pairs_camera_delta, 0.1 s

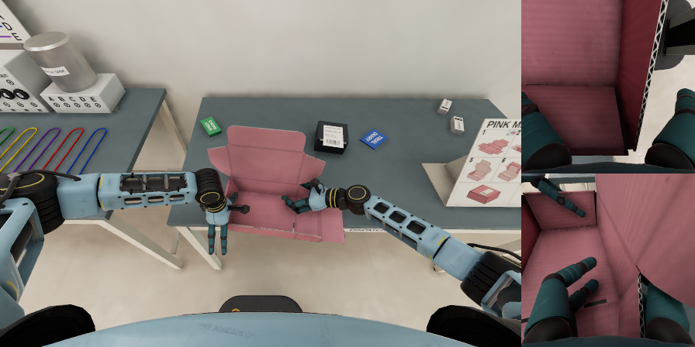R 99 76 719, -83 0 56, 35 -79 51, 29, tips 19 -23 131, 19 23 131, -19 23 131, -19 -22 131. L -114 162 672, 5 60 80, -12 80 -59, 112, tips 19 91 116, 19 -100 107, -19 -100 107, -19 94 113. Base. Head 0 55. Camera 1463, 0 -57 -82

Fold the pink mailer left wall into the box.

R: position x=-3 y=+10 z=+8 rotation rx=+0.3 ry=+0.6 rz=-0.3 grip=-4 thumb thumb_x=+0 thumb_y=+0 thumb_z=+0 index index_x=+0 index_y=-3 index_z=-1 middle middle_x=+0 middle_y=-5 middle_z=-2 ring ring_x=+0 ring_y=-18 ring_z=+3 | L: position x=-7 y=+6 z=+8 rotation rx=-0.1 ry=-4.6 rz=+3.9 thumb thumb_x=+0 thumb_y=+3 thumb_z=-3 index index_x=+0 index_y=-5 index_z=-7 middle middle_x=+0 middle_y=-9 middle_z=-12 ring ring_x=+0 ring_y=+0 ring_z=-1 | base forward=+0 left=+0 turn_left=+0.0 | head pan=+0.1 tilt=-0.1
